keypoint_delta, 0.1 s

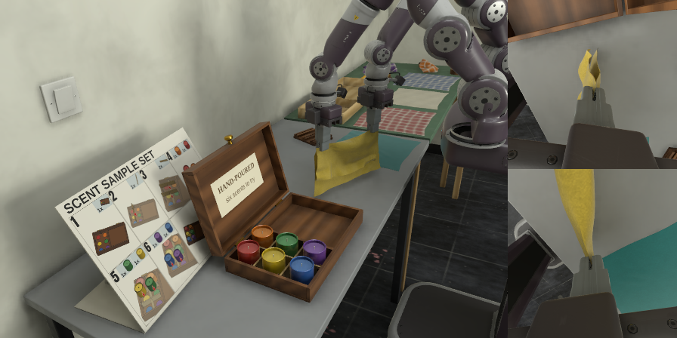R 334 481 1198, 0 100 -1, -58 0 81, 2. L 164 479 1079, 0 100 0, -58 -1 81, 2. Base. Camera 650, -3 45 89, 100 6 0

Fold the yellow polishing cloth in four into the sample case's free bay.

R474497524504500501495500504 L489497510496500503505500498 B500500500
